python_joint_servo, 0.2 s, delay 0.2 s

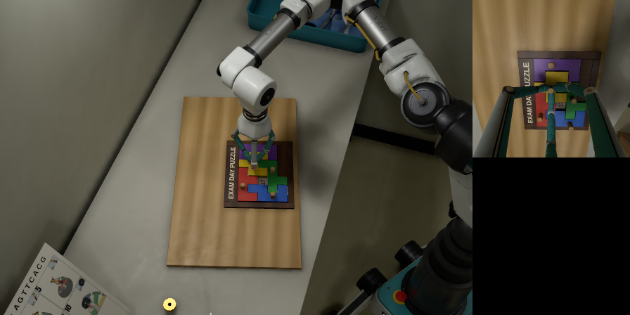R joints 58 107 -59 117 -85 79 78, 339 -482 840, 0 -1 -100, -40 92 -1, 7, tips 0 -11 198, 9 5 198, -8 5 197. Torso joints 247. Camera 889 252 2166, -32 -48 -82, -82 58 -1
arm.servo_j([1.020, 1.870, -1.036, 2.036, -1.478, 1.376, 1.367])
arm.gripper.move(0.007)
arm.move_thumb(0.000, -0.011, 0.198)
arm.move_index(0.009, 0.005, 0.198)
arm.move_middle(-0.008, 0.005, 0.197)
torso.move(0.247)

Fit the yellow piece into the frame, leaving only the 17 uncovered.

arm.servo_j([1.019, 1.871, -1.040, 2.036, -1.479, 1.370, 1.366])
arm.gripper.move(0.012)
arm.move_thumb(0.000, -0.014, 0.199)
arm.move_index(0.011, 0.006, 0.198)
arm.move_middle(-0.010, 0.006, 0.198)
